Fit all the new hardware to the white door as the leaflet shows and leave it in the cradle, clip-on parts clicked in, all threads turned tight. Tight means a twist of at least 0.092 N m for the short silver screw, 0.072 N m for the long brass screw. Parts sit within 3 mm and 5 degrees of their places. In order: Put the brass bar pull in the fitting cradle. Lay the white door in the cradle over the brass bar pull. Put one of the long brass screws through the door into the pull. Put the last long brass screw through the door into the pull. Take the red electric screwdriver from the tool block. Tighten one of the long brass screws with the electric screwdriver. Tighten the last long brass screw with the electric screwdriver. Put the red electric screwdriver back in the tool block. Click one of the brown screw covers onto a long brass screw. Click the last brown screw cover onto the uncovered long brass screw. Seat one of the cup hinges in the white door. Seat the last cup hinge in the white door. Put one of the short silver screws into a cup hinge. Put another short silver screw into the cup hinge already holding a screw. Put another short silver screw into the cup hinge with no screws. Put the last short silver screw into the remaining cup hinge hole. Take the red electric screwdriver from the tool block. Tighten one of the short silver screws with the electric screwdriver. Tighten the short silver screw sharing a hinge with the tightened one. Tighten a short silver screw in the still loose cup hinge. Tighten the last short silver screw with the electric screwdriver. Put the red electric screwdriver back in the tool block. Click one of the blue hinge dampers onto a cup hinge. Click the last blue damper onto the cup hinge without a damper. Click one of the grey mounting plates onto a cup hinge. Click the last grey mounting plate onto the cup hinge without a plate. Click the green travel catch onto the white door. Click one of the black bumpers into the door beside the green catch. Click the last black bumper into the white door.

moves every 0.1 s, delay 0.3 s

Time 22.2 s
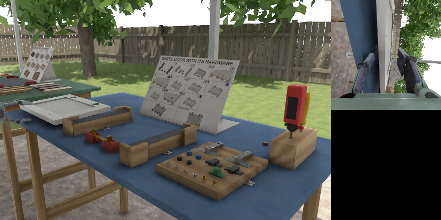C515 R356581537570515570510401511059e253568428

R512500513
R512500512
R511500510501499500487
R506500506502499499500
R501499502502500498475
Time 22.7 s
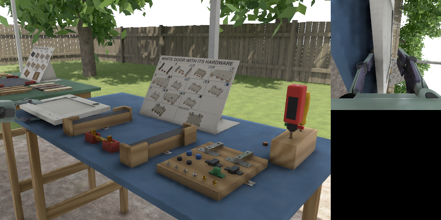C515 R364581544570514570510401510059e259571436

R500498500502500497500
R499497499503500497473
R499498499503500497500
R499499499503500497481
R499498499502500498500
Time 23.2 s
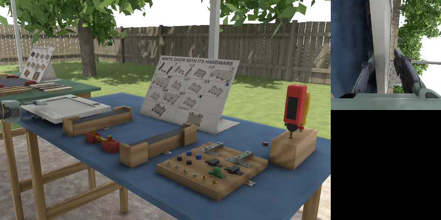C515 R366581546570510571507401507034e261576436

R499498499502500498500
R499498499
R499497499
R499492499501500499500
R499487499502500498500
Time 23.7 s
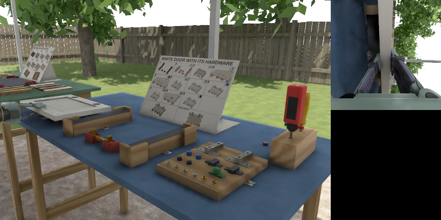C515 R365581545570504571503400503020e262579434

R500485499503500497500
R500484499
R500482500504500496500
R500483500505500496500
R501483499505500495500
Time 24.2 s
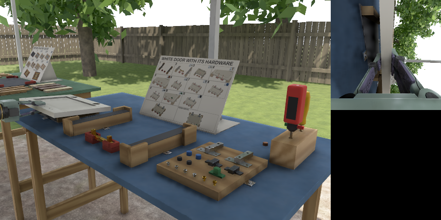C515 R365577545570504571503400503020e261577435

R500483499505500495500
hold
R500496500503501497500
R500498500
R500497500503500497500
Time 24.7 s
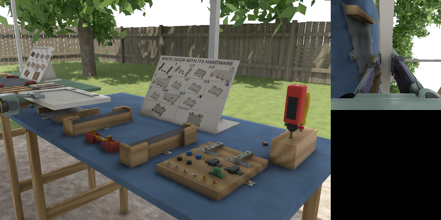C515 R365569545570499571499400499020e262578435

R500497500503499497500
hold
R500498499
hold
hold
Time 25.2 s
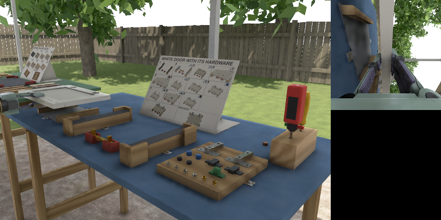C515 R365569545570498571499400498020e262579435

R500497500503500497500
R499496499
hold
hold
hold
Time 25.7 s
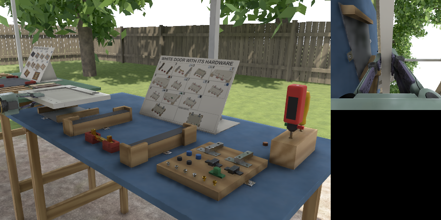C515 R365569545570497571498400498020e262579434

hold
B500498500
B500495500
B501491500
B501487500
B501483500
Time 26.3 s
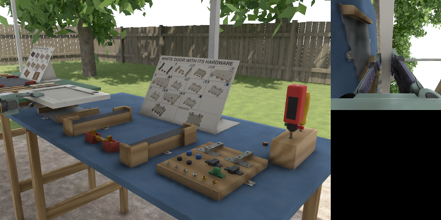C515 R365569545570497571498400498020e262579434

B501480500
B501476500
B501474500
B501471501
B502468501
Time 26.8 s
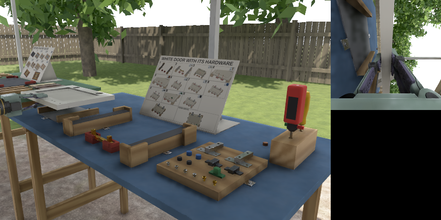C515 R374569537570497571498400498020e270579427

B502466500
B502463500
B502460500
B502459501
B502459500
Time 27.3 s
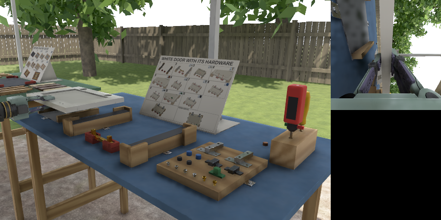C515 R387569525570497571498400498020e283579415

B502458500
B502457500
B502456501
B502456501
B502456500
